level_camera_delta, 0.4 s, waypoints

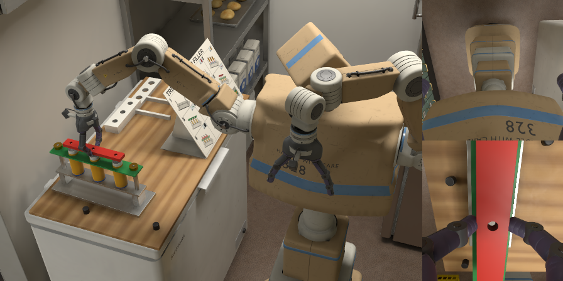R -448 1168 1439, -1 100 0, 41 1 91, 26, tips 0 -21 146, 0 21 146. L 169 955 1008, 0 100 0, -93 0 36, 126, tips 0 75 146, 0 -74 147. Base. Camera 1390, -3 63 78, 100 5 0

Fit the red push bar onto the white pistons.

R500515499500500500485t500517494i500475490 L500500500500500500500 B500500500
